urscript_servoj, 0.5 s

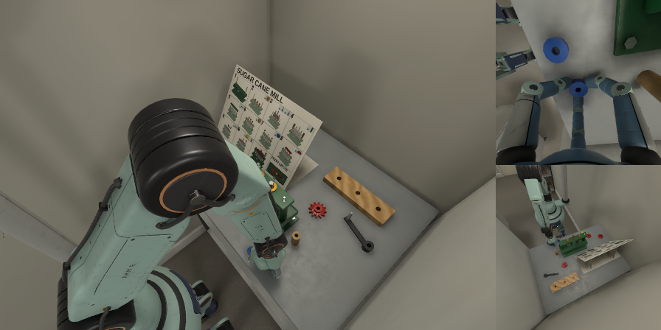R joints 15 31 134 8 10 16, 323 -93 856, 0 0 -100, 77 -63 0, 24, tips 0 -20 145, 17 10 146, -17 10 146. Torso joints 311. Base. Camera 193 -245 1659, 32 48 -82, 77 -63 -7
servoj([0.2690, 0.5359, 2.3462, 0.1385, 0.1702, 0.2806])
rq_move(213)
set_thumb([0.000, -0.020, 0.145])
set_index([0.017, 0.010, 0.146])
set_middle([-0.017, 0.010, 0.146])
set_torso([0.311])
set_base([0.000, 0.000, 0.0000])

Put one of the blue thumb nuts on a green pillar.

servoj([0.2688, 0.4254, 2.3568, 0.0912, 0.2690, 0.1426])
rq_move(239)
set_thumb([0.000, -0.009, 0.141])
set_index([0.003, 0.002, 0.139])
set_middle([-0.003, 0.002, 0.139])
